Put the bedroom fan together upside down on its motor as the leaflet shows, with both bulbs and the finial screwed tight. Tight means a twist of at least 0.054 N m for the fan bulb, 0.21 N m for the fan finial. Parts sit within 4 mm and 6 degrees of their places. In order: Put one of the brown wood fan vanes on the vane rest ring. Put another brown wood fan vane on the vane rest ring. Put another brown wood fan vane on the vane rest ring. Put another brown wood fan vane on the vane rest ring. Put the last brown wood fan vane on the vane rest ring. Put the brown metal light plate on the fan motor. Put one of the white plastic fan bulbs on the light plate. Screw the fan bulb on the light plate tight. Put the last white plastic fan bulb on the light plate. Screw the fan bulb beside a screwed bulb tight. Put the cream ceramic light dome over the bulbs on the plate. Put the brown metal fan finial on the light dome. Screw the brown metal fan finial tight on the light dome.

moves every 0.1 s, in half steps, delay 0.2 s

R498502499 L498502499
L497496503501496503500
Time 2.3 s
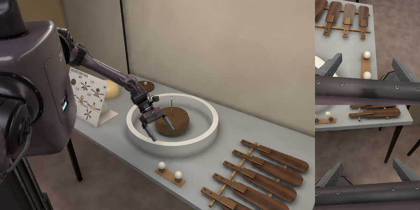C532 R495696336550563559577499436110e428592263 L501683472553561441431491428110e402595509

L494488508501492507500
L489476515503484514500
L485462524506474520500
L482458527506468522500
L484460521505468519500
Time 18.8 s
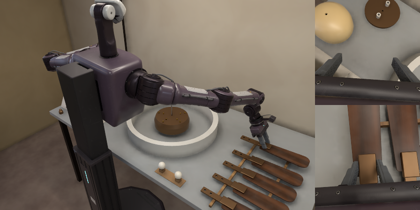C532 R634719495539587470438501421039e560632462 L426681624510584553599499483110e347627573

R435454564498470501500
R425476579498464501500
R420494583500462500500
R416506583500458500500e500500512
R416510583500456500500e499500519
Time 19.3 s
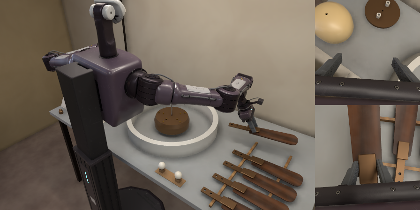C532 R617706512546587481462500408039e561629458 L426681624510584553599499483110e347627573

R415506586500454500500
R415502586500452500500
R415500586500448500500
R415498586502446499500
R413496587502446499500
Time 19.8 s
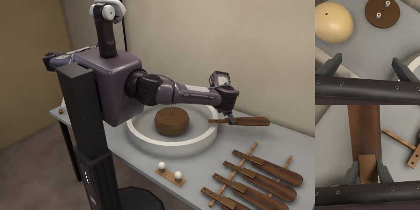C532 R593707536550587503506500400039e561630463 L426681624510584553599499483110e347628573

R412496585500446500500
R412498585500446500500
R411500584503446501500e492492539
R411500584503448501500
R412498581502448499500
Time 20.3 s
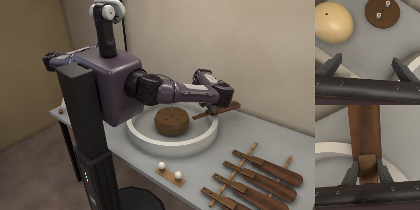C532 R569706560542587527555499417039e559630472 L426681624510584553599499483110e347627573

R410498580500450500500
R410494580500452500500
R409488578503454501500
R409486576503456501500
R410490573502458499500
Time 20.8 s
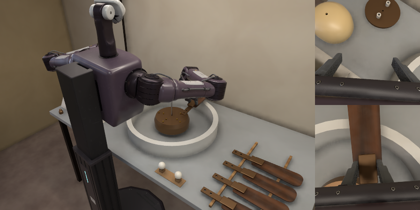C532 R543705583524587543588500453039e554629486 L426681624510584553599499483110e347627573

R412498567502462499500
R425512555501468502500
R444522543501476502500
R465524524502484499500
R481520511502492499500
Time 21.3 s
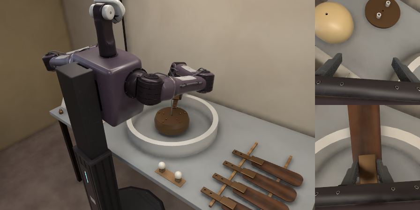C532 R520706602506587549599500487039e543630501 L426681624510584553599499483110e347627573

R492512502
R497504499
hold
hold
hold
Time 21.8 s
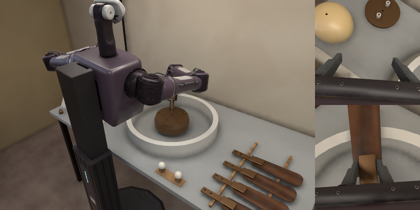C532 R516710605504587549600500492039e541631503 L426681624510584553598499483110e347627573

R501500497503500501500
hold
R502504495502498499500
R502506495
R501506497
R499506498503500501500
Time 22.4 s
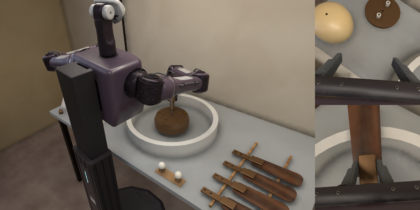C532 R517710605503587550600500493039e542631502 L426681624510584553599499483110e347627573

R499508498
R501510497
R501510497
R500508496
hold
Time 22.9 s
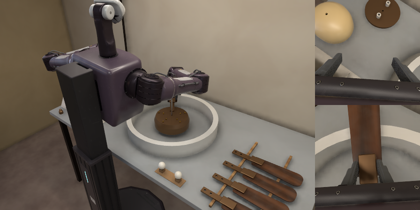C532 R517713605503586551600500493039e542633502 L426681624510584553599499483110e347627573

hold
R499504498500500500518
hold
hold
hold
hold
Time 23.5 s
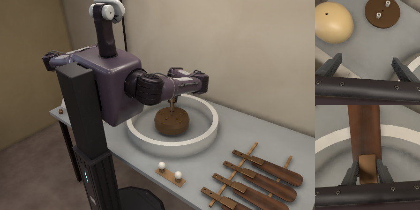C532 R517713605503586551600500493039e541633502 L426681624510584553599499483110e347627573

hold
R503496496
R503488494
R508478486499506503500
R518468471496514505500
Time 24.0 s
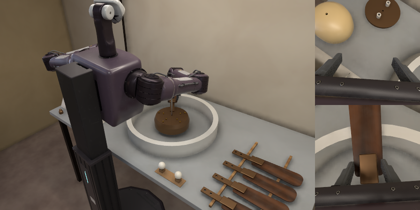C532 R517712605503586550600500493057e542632502 L426681624510584553599499483110e347627573

R533466452491522509503
R545472434488530511500
R558482420488540511500
R566494408486546512500
R567504403486548512500e529496449
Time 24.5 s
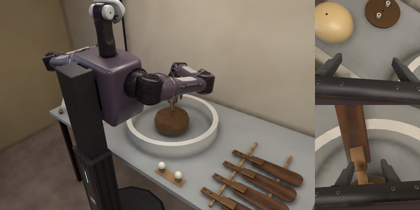C532 R525704593507590543596506473059e550630493 L426681624510584553599499483110e347627573

R568508400485550510500e526496449
R568510400486552508500e523496451
R568512400488552507500e520494450
R569510402489550504500e522470453
R569510402489550504500e521454459
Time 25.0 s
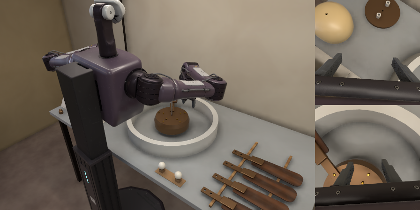C532 R544705567515595527572508431060e557629477 L426681624510584553598499483110e347627573

R569508402489552501500e517452461
R566508401490552499500e514452463
R566508401492552498500e508458466
R569508402491552496500e507468464
R569508402492550493500e505470468
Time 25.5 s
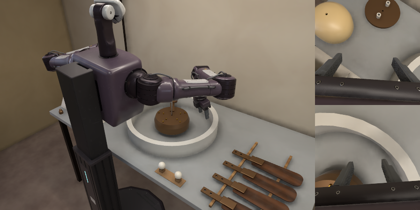C532 R564707540522597508530501405060e562617465 L426681624510584553599499483110e347628573

R566508401493550492500e505478463
R567508403494550490500e501486465
R569508402495550487500e500486468
R567506403497550486500e500488468
R566506404496550484500
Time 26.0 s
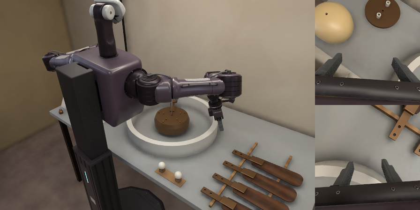C532 R583709514529595490482495402060e563612454 L426681624510584553599499483110e347627573

R561506409496546484500
R554506420498540485500
R543504437499530487500
R529504457499520489500
R516502475499512494500
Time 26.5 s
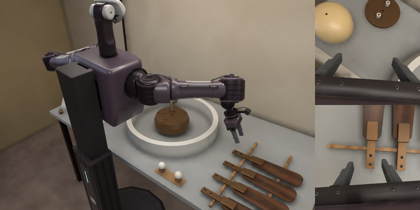C532 R600710490534590474441499419060e563613445 L426681624510584553598499483110e347627573

R506500490499504498500
hold
hold
hold
hold
R498500501
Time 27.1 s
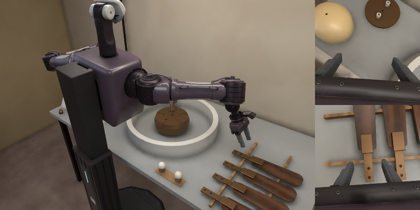C532 R604711485535589471436500423060e563613444 L426681624510584553599499483110e347627573

hold
R499500498
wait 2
R503506494
R512512489
R521522479
R530530472
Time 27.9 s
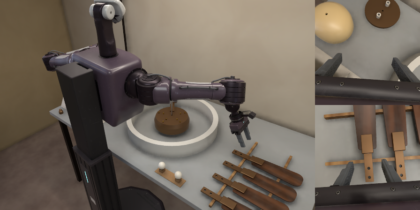C532 R604711485535589471436500423060e563613444 L426681624510584553599499483110e347627573

R538536465
R540540462e500508500
R537540463
R533538473
R521536479
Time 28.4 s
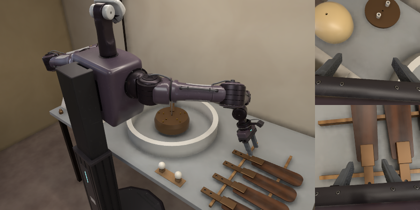C532 R614720477535589470436500424060e562617443 L426681624510584553599499483110e347628573

R511532487
R504526495501500502500
R499522498
R497516499
R499510498
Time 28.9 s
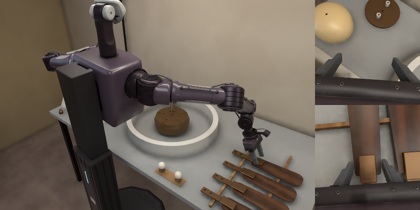C532 R619729473534589471436500423060e562621446 L426681624510584553599499483110e347627573

hold
hold
R499500498500500500460
R499500498500500500460
R500502500500500500460
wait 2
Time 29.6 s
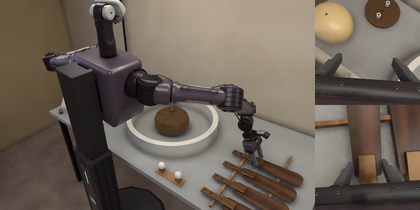C532 R619730473534589471436500424060e562622446 L426681624510584553599499483110e347627573

R497500499499500498460
R497500499499500498490
R499500498502500499490
R499500498502500499490
R499500498
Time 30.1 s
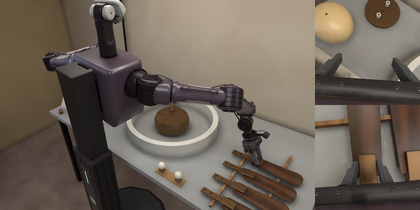C532 R618730473535589470436500424039e562621446 L426681624510584553599499483110e347627573

hold
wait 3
R497490499
R497476499
R498454501
R495432507498498501500
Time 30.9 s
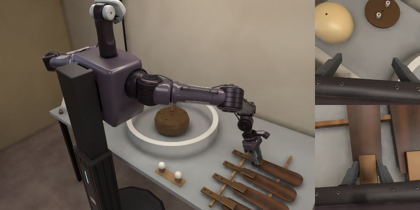C532 R618729473535589471436500423039e562620444 L426681624510584553599499483110e347627573

R489410517498496501500
R482402529500492500500e497454483
R470412544499486498500e500460496
R458430565499482498500e502466515
R449454581500478500500e505476534
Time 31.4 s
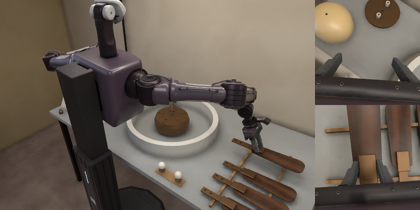C532 R615707478536589473440500420039e562610439 L426681624510584553599499483110e347627573

R442474594498474501500e507486549
R437488601498472501500e506486565
R434496603500472500500e502476574
R434498603502472499500e499480576
R434498603502472499500
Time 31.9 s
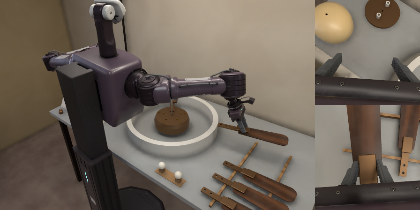C532 R600698503541589481460499408039e563604453 L426681624510584553599499483110e347627573

R434500603500472500500e488482582
R434498603500472500500e482480588
R437496604500470500500e479490585
R434500603500470500500e475500583
R435500600502472499500e470500578
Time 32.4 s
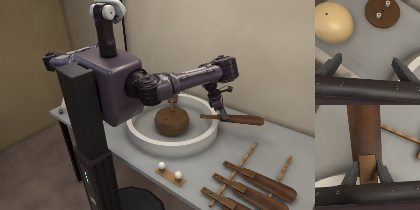C532 R581697532545589493486500401039e559601475 L426681624510584553599499483110e347627573

R435502600502472499500e465500577
R437512597500472500500
R442526589500474500500
R455538571502480499500
R466544553502486499500
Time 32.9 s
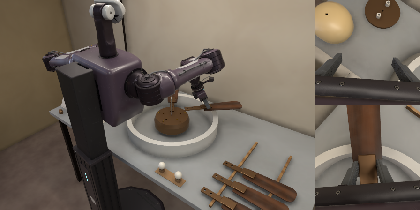C532 R563699561545589505514499401039e549604496 L426681624510584553599499483110e347627573

R480540530502490499500
R491530512
R497516502
hold
hold
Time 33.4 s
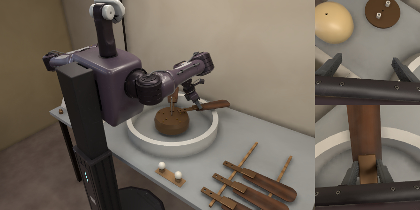C532 R556709572544589510524500403039e544610503 L426681624510584553599499483110e347627573

hold
hold
R502500495
hold
hold
hold
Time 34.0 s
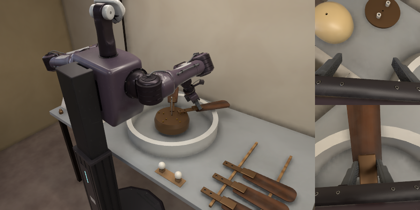C532 R556709571544589510524500403039e544610503 L426681624510584553599499483110e347627573

R501500497
R500504496502498499500
R500506496
R500506496
R501506497
R499508498
R499510498
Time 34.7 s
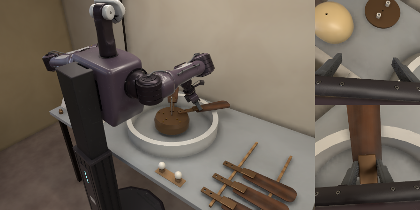C532 R557710571544589511524500403039e545611502 L426681624510584553599499483110e347627573

R501512497
R501508497
hold
hold
R500502496501500502518
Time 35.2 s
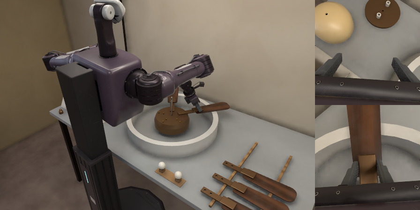C532 R557713571544589511524500403039e544612503 L426681624510584553599499483110e347627573

hold
hold
hold
hold
hold
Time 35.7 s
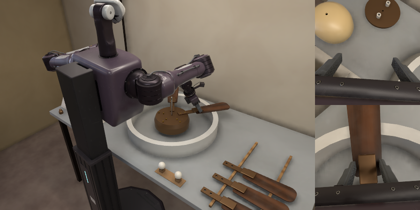C532 R557713571543589512524501403057e545612502 L426681624510584553599499483110e347627573

R501496497
R500486496
R505476484500504500500
R508468466501508502500
R515468441502514503503
R524474416500520504500
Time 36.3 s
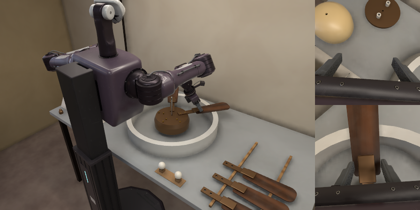C532 R557709569544589511522501403057e547609499 L426681624510584553599499483110e347627573

R529486399501524506500
R533498390501528506500
R535506382501530506500
R534510380501530506500
R532512381498528505500
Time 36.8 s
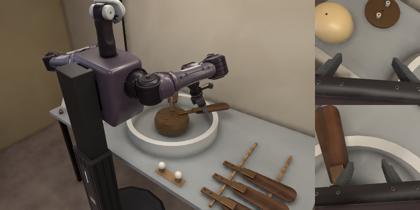C532 R565704544541591503501503400060e559606478 L426681624510584553598499483110e347627573

R532512381497528504500
R533512383499530503500e509498413
R534512380499530503500e502496409
R533512383499530503500e497504408
R532512381498530501500e491508409
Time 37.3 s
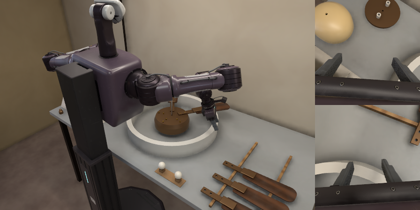C532 R575707511536593492472502404060e563607451 L426681624510584553599499483110e347628573

R534512380498530501500e483508409
R533510383498530501500e479508413
R530510389497528499500e475506422 Le503498505
R526510403499524498500
R521508427499518498500
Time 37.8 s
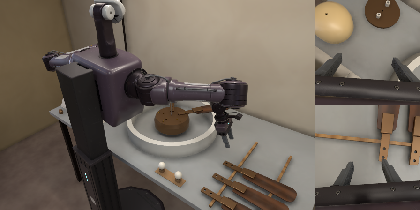C532 R585709479531593481446501416060e558609426 L426681624510584553598499483110e347627573

R516504450497512499500
R507502471497508499500
R502502487
hold
hold
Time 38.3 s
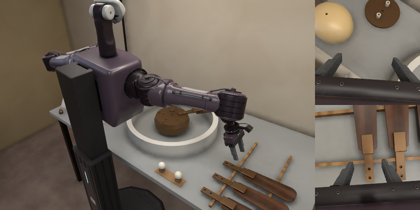C532 R589711463529593476435500424060e554611418 L426681624510584553599499483110e347627573

R498500501
R501504497
R507510492
R518522483
R529534475
R534542467e497516490
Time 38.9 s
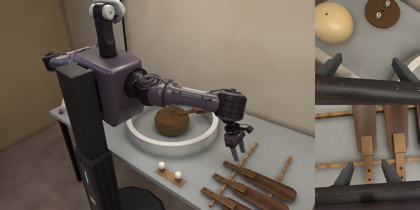C532 R590712462529593476435500424060e554612418 L426681624510584553599499483110e347628573

R538548465e497522490
R534548467
R526544476502498499500
R516538487
R504530495
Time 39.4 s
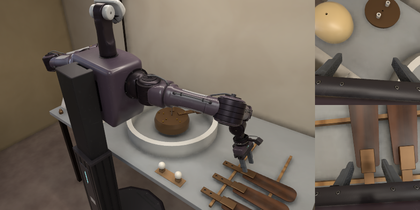C532 R600724454529593476435500424060e554616418 L426681623510584553599499483110e347628573

R499522498500500500500
R499514498
R497508499e499506498
hold
R499502498
